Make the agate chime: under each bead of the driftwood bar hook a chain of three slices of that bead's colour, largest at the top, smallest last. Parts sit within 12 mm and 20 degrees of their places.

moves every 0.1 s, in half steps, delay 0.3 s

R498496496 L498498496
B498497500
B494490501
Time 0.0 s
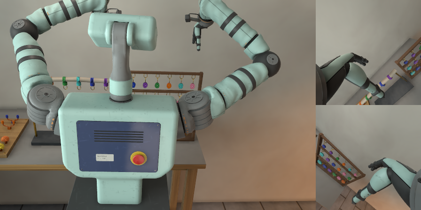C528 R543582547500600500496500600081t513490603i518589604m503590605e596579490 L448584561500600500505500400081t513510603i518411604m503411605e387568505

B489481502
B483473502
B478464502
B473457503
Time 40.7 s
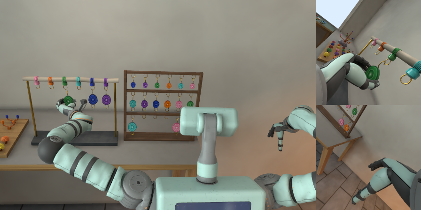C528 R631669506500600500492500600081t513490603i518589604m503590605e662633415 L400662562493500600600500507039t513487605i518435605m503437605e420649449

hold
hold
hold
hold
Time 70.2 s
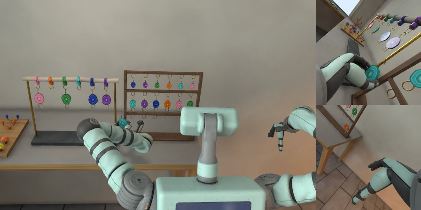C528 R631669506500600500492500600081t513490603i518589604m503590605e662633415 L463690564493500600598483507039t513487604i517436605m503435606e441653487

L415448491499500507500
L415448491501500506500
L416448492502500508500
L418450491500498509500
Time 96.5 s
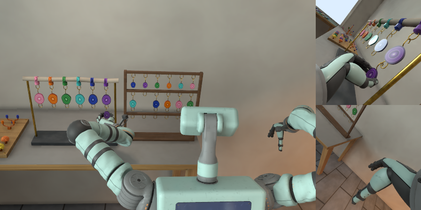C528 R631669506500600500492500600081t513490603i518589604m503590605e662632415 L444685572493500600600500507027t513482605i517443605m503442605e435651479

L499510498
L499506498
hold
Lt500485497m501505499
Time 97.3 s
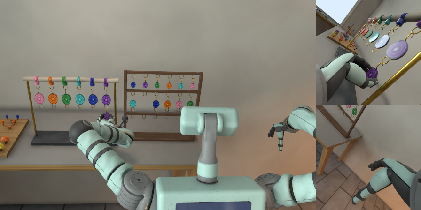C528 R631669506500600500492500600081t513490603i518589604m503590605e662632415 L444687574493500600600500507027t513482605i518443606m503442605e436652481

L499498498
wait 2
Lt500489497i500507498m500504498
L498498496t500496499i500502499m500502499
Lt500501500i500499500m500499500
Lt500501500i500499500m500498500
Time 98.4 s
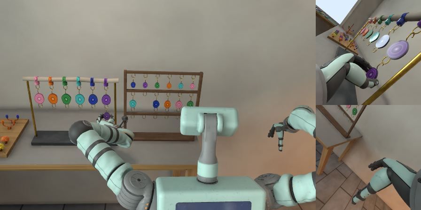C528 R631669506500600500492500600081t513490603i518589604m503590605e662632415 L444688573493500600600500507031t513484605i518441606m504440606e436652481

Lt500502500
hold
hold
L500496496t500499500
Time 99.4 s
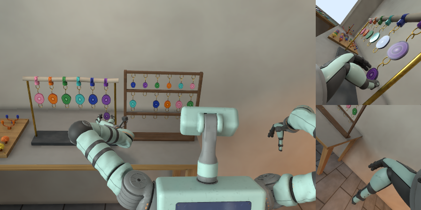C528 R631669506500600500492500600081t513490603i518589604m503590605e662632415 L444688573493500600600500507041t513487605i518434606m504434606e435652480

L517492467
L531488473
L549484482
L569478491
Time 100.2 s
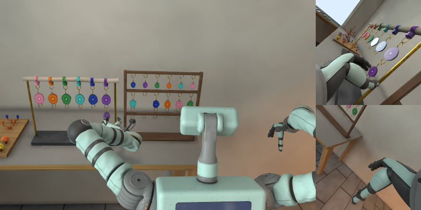C528 R631669506500600500492500600081t513490603i518589604m503590605e662632415 L456684564493500600600500507041t513487605i518434606m504434606e436650481

L589470503500500500500
L589470503
L588470506e572484534
L582472509e571484527
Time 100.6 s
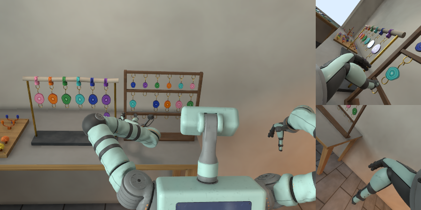C528 R631669506500600500492500600081t513490603i518589604m503590605e662632415 L476678565492500600600500508041t513487605i518434606m504434606e448648490

L574476510e565494524
L556478515e552504519
L540484518
L524490517
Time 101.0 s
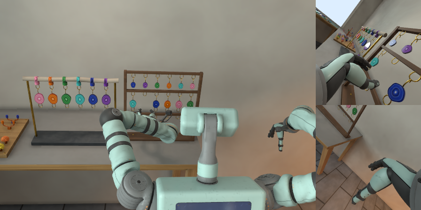C528 R631669506500600500492500600081t513490603i518589604m503590605e662633415 L496673567492501600600500508041t513487605i518434606m504434606e463645497

L511494517
L501496520
L498498519
L496498515
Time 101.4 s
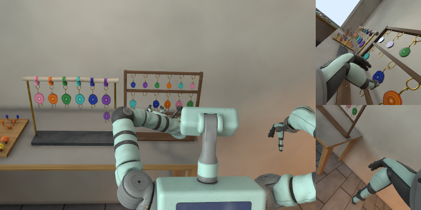C528 R631669506500600500492500600081t513490603i518589604m503590605e662633415 L506670571492501600600500508041t513487605i518434606m504434606e472646500

L497496513
L497496508
L496496506
hold
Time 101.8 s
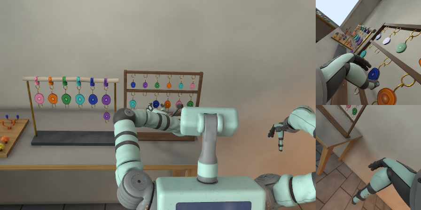C528 R631669506500600500492500600081t513490603i518589604m503590605e662633415 L506670576492501600600500508041t513487605i518434606m504434606e474648501

hold
hold
hold
hold
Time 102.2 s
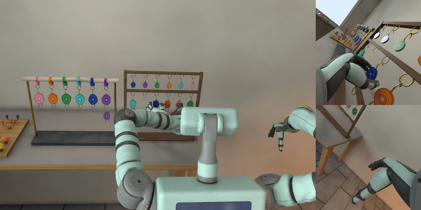C528 R631669506500600500492500600081t513490603i518589604m503590605e662633414 L506669578493500600600500507041t513487605i518434606m504434606e474648502

L496498495
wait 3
Lt500495500i500506500m500506500
L499496498
Lt500495500i500506500m500506500
Lt499495500i500506500m500506500
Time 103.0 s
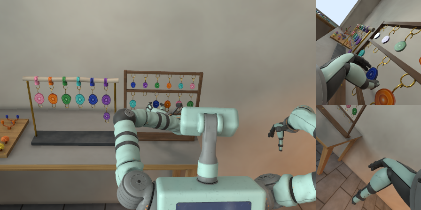C528 R631669506500600500492500600081t513490603i518589604m503590605e662633415 L506669578493500600600500507041t513487605i518434606m504434606e474648501

Lt499500500i500501500m500506500
L498496496t500497499i500503499m500501499
L498490496t500491498i499506498m500502498
L498484496t501485497i499508498m500503498
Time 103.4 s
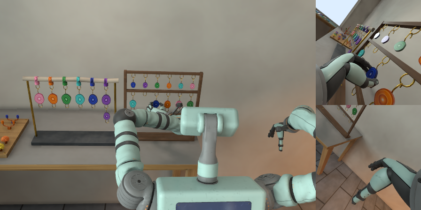C528 R631669506500600500492500600081t513490603i518589604m503590605e662633415 L506669578493500600600500507030t513483605i518440606m504440606e474648501

L499482494t501485497i500508498m500504499
L499484489t501485497i500509498m500505499
L499490485
L498494483
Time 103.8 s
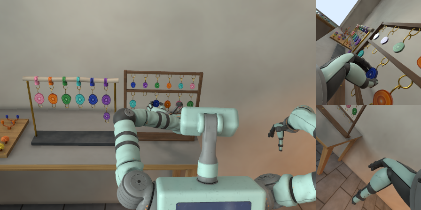C528 R631669506500600500492500600081t513490603i518589604m503590605e662633415 L506668578493501600600500507028t513482604i517442605m503441605e474648501

L501496479
L499498476
L493498472
L483500470
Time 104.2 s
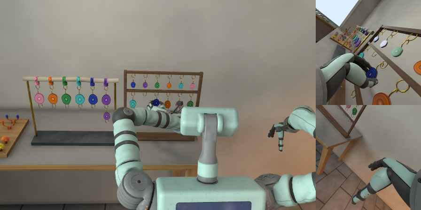C528 R631669506500600500492500600081t513490603i518589604m503590605e662633414 L506666576493500600600500507028t513482605i518442605m503441605e473646500

L466504472
L448510476
L426516481
L408518485
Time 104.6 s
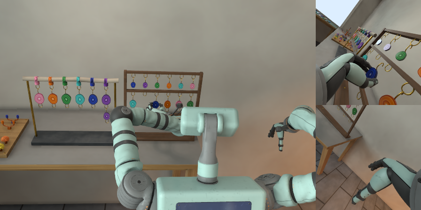C528 R631669506500600500492500600081t513490603i518589604m503590605e662633415 L505666570493500600600500507028t513482605i518442605m503441605e470644499

L403520488
L401520489
L402520490
L403520490
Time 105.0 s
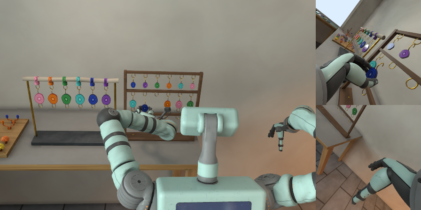C528 R631669506500600500492500600081t513490603i518589604m503590605e662633415 L489670566493500600600500507028t513482605i518442605m503441605e457645494

L403520490e449508456
L402520490e456504455
L402518490
L404520491
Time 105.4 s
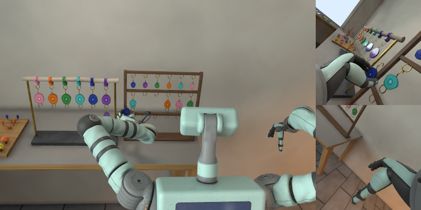C528 R631669506500600500492500600081t513490603i518589604m503590605e662633415 L467675565493500600600500507028t513482605i518442605m503441605e441648484

L411518495
L420516499
L434512506
L452506510
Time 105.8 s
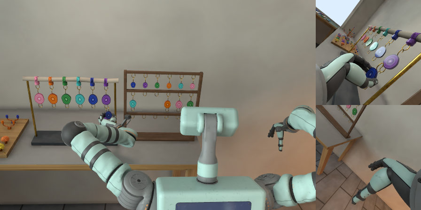C528 R631669506500600500492500600081t513490603i518589604m503590605e662633415 L446680563493500600600500507028t513482605i518442605m503441605e430650473

L470504512
L485500514
L495498509
Lt502486496
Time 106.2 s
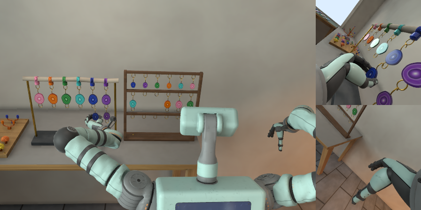C528 R631669506500600500492500600081t513490603i518589604m503590605e662633415 L431684565493500600600500507028t513482605i518442605m503441605e426652468

hold
hold
hold
hold
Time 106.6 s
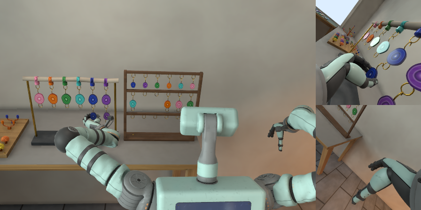C528 R631669506500600500492500600081t513490603i518589604m503590605e662633415 L429685567493501600600500507028t513482604i518442605m503441605e427652469

L502496499
hold
hold
hold
L498496505502500499500
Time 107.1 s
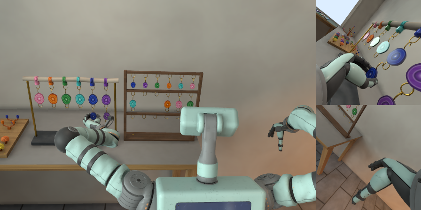C528 R631669506500600500492500600081t513490603i518589604m503590605e662633415 L429684567493501600600500507028t513482604i518442605m503441605e427652469

L495496513
L496496515
L498498514
L499498512
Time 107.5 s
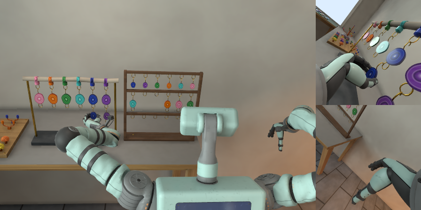C528 R631669506500600500492500600081t513490603i518589604m503590605e662633415 L428684568493500600600500507028t513482604i518442605m503441605e427652469

L500500509
L500506504e509502513
L500512500e509502513
L499508498
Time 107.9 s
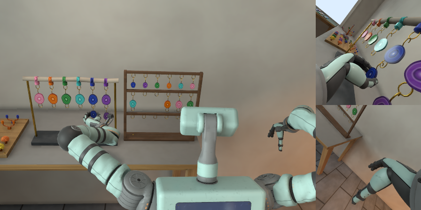C528 R631669506500600500492500600081t513490603i518589604m503590605e662633415 L428685572493500600600500507028t513482604i518442605m503441605e428653472

L501502497
L501500497
hold
hold
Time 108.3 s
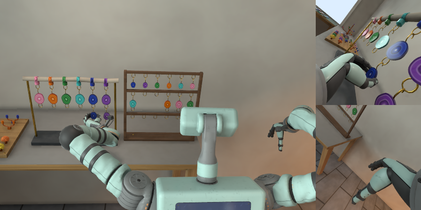C528 R631669506500600500492500600081t513490603i518589604m503590605e662633415 L428687573493500600600500507028t513482604i518442605m503441605e429653473

Lt501490498i499507498m501504498
Lt500497500i500502500m500501500
L500496496t500501500i500499500m500499500
Lt500501500i500499500m500498500
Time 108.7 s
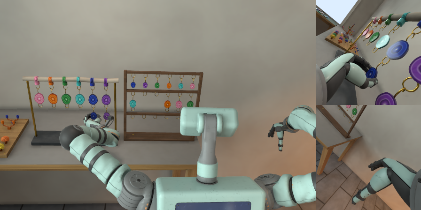C528 R631669506500600500492500600081t513490603i518589604m503590605e662633415 L428687572493500600600500507028t513482604i518442605m503441605e430653474

Lt500501500i500498500m500498500
Lt500502500i500498500m500497500
Lt500504500i500495500m500495500
Lt500503500i500495500
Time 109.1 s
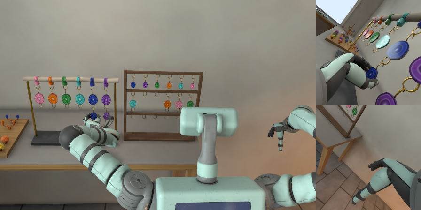C528 R631669506500600500492500600081t513490603i518589604m503590605e662633415 L428687572493500600600500507031t513484604i518440605m503440605e429653473

hold
hold
hold
L500496496
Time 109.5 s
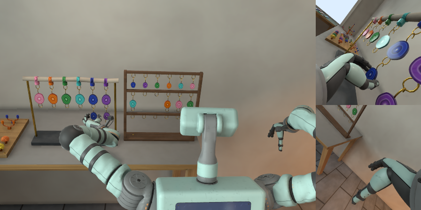C528 R631669506500600500492500600081t513490603i518589604m503590605e662633415 L428687572493500600600500507039t513487604i518435605m503435605e429653473

L501496493
L502496490
L500496487
L500496482
L505496478
L510496471
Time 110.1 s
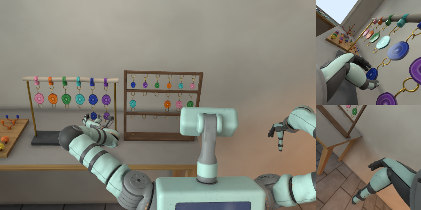C528 R631669506500600500492500600081t513490603i518589604m503590605e662633415 L428687571493500600600500507040t513487604i518434605m503434605e429653473

L518494469
L537490475
L556486482
L578482491
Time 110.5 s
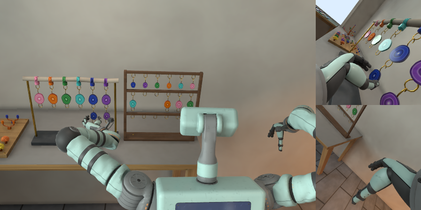C528 R631669506500600500492500600081t513490603i518589604m503590605e662633415 L429687566493500600600500507040t513487604i518434605m503434605e427653469

L596480500501500502500e538490550
L602478503
L603476505
L601476506
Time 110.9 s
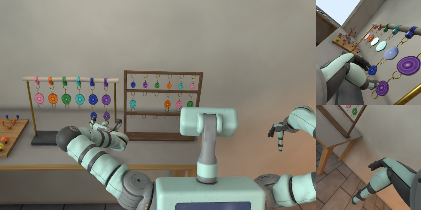C528 R631669506500600500492500600081t513490603i518589604m503590605e662633415 L441685563493500600600500507040t513487604i518434605m503434605e429652472

L601476506
L601478506
L603478505e572496551
L601476506e578490546
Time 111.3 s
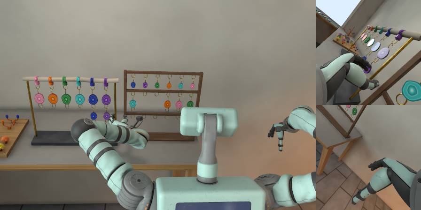C528 R631669506500600500492500600081t513490603i518589604m503590605e662633415 L464680564492500600600500508040t513487604i518434605m503434605e439651484

L600476504
L600478504e591486535
L600478504e608464525
L593478508e604462516
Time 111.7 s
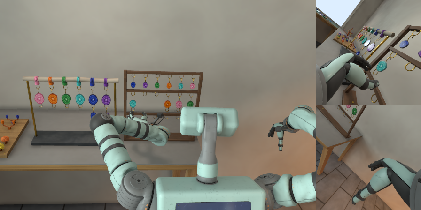C528 R631669506500600500492500600081t513490603i518589604m503590605e662633415 L487676566492500600600500508040t513487604i518434605m503434605e455650495

L581480511e583486510
L563484514
L545488518
L527492518
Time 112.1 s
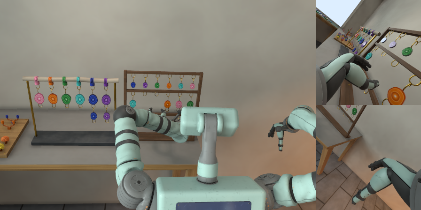C528 R631669506500600500492500600081t513490603i518589604m503590605e662633415 L509672568492499600600500508040t513487604i518434605m503434605e477643500

L511494517
L503494519
L498498519
L496498515
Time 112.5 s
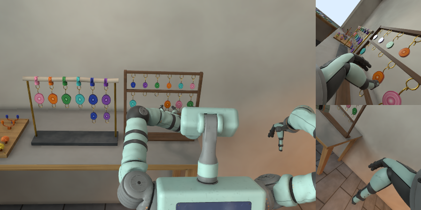C528 R631669506500600500492500600081t513490603i518589604m503590605e662633415 L520670572492500600600500508040t513487604i518434605m503434605e487645502

L497496513
L497496508
L496496506
hold
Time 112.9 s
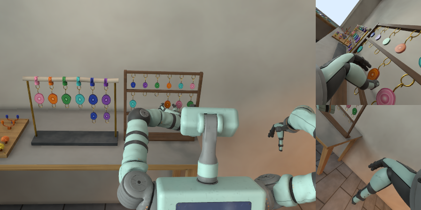C528 R631669506500600500492500600081t513490603i518589604m503590605e662633415 L521669577492500600600500508040t513487604i518434605m503434605e488648503

hold
hold
hold
hold
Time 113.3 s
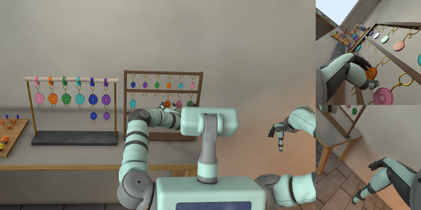C528 R631669506500600500492500600081t513490603i518589604m503590605e662633415 L521669579493500600600500507040t513487604i518434605m503434605e488649503

L496498495
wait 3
L498496496t500494500i500505500m500505500
hold
Li500505500m500505500
Lt500496500i500505500m500505500
Lt500501500i500505500m500501500
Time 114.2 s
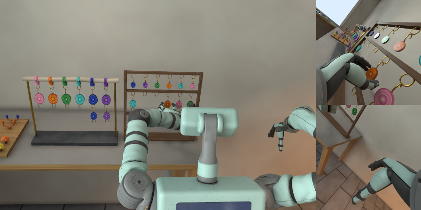C528 R631669506500600500492500600081t513490603i518589604m503590605e662633415 L520669579493500600600500507038t513486604i518435605m503435605e488649503

L496496497
L498490496t500495499i500503499m500502499
L498484496t500488498i500505499m500504499
L499482494
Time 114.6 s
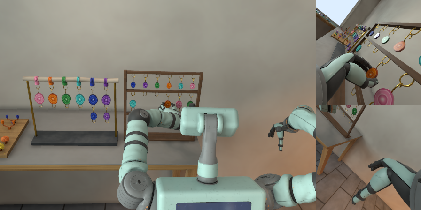C528 R631669506500600500492500600081t513490603i518589604m503590605e662633415 L520669579493500600600500507030t513483605i518441606m503440606e488649503

L499484489i499505499m500504499
L498490487i499506498
L498494483
L500496478t501490498
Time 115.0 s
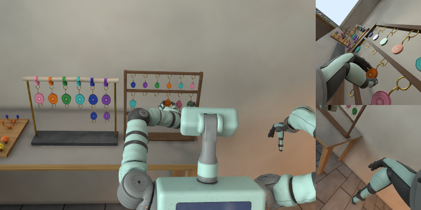C528 R631669506500600500492500600081t513490603i518589604m503590605e662633415 L520667579493500600600500507028t513481604i518442606m503440605e488647503

L498496474
L493498472
L483500470
L464502473
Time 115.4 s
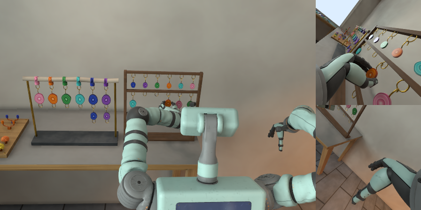C528 R631669506500600500492500600081t513490603i518589604m503590605e662633415 L520666576493500600600500507027t513481604i518442605m503441605e487645502

L444504476
L421506481t501489498i500506499m500505499
L403508483t501487497i500507498
L395512487
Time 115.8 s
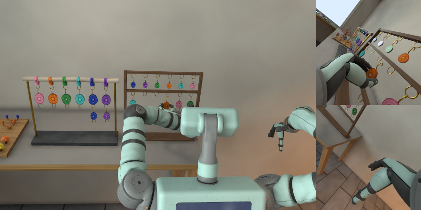C528 R631669506500600500492500600081t513490603i518589604m503590605e662633415 L517667570493499600600500507027t513481604i518442605m503441605e482642500

L395512489i500508498m501506498
L395510491
L397508490
L396510489
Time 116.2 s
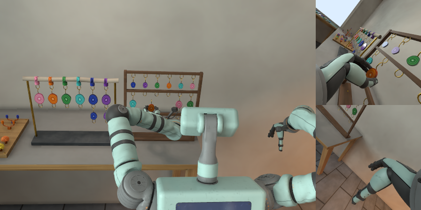C528 R631669506500600500492500600081t513490603i518589604m503590605e662633415 L497669567493500600600500507027t513481604i518442605m503441606e465642496

L396510489500498500500
L397510490
L397512490
L397510490
